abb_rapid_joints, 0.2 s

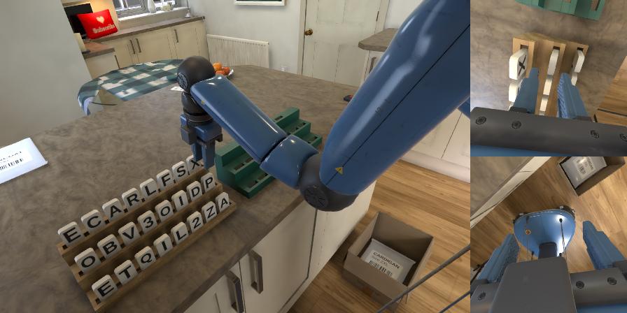R joints -15 5 111 0 -113 15, 446 -120 116, 4 1 -100, 0 -100 -1, 94. L joints 31 15 106 1 -113 85, 471 444 160, 12 6 -99, -89 -43 -14, 30. Torso joints 838. Base. Camera -85 509 549, 79 -21 -57, -31 -95 -8
T_ROB_R: MoveAbsJ [-14.6,4.6,111.3,0.1,-113.3,14.6], vmax, fine, tool0;
T_ROB_R: g_MoveTo 94.0;
T_ROB_L: MoveAbsJ [30.7,15.1,105.6,0.9,-112.9,85.5], vmax, fine, tool0;
T_ROB_L: g_MoveTo 29.5;
Set_torso [837.9];
Set_base [0.0,0.0,0.0];

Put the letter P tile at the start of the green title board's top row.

T_ROB_R: MoveAbsJ [-14.6,4.7,111.2,0.1,-113.3,14.6], vmax, fine, tool0;
T_ROB_L: MoveAbsJ [30.7,15.4,103.8,0.9,-112.6,85.5], vmax, fine, tool0;
